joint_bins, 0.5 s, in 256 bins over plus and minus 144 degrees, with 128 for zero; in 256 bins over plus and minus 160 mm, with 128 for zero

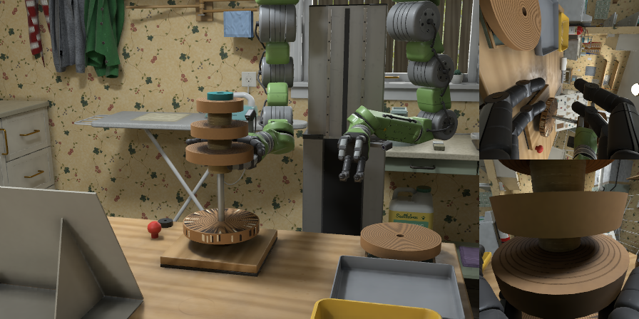R joints -11 -24 45 78 93 37 -25, 644 -219 1091, 94 -34 1, -34 -94 0, 126, tips 18 -99 131, 18 103 128, -18 33 150, -18 -31 150. L joints -44 -31 5 130 111 57 40, 449 53 1031, 96 -9 -27, 27 -3 96, 38, tips 18 28 146, 18 -27 146, -18 -27 146, -18 27 146. Torso joints 790. Base. Camera 1856 139 1391, -94 -25 -24, -25 97 -2

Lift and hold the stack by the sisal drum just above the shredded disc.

128 126 133 130 131 128 123 255 128 128 128 128 128 128 128 128 128 128 128 128 128 128 128 128 128 128 128 77 128 128 128 128 128 128 128 128 128 128 128 128 128 128 128 128
